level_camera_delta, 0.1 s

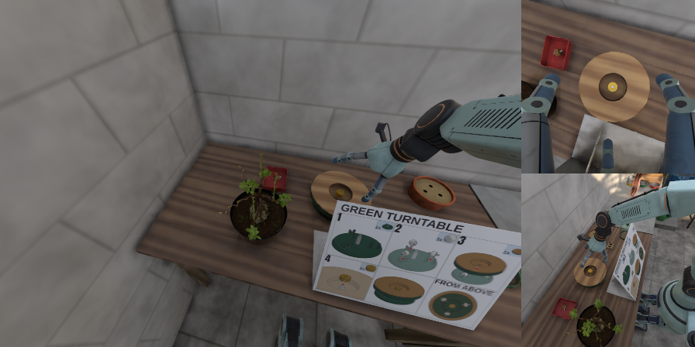R 309 426 376, -13 92 37, 88 28 -39, 142, tips 0 -82 147, 71 41 146, -71 41 146. Base. Camera 644, 0 75 66, 100 0 0

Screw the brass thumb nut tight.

R501473490516496497500t500500500i500500500m500500500
